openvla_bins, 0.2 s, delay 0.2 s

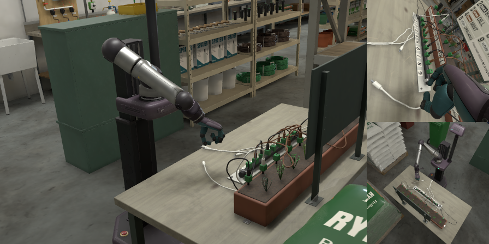R 127 100 1610, 9 97 21, 97 -13 19, 6, tips 18 31 106, 18 62 108, 6 43 74, -10 40 66, -21 39 59. Base. Camera 845, -6 -92 -38

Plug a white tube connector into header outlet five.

121 133 139 154 132 133 17 128 128 128 128 128 128 128 128 128 128 128 128 128 128 128 128 128 128
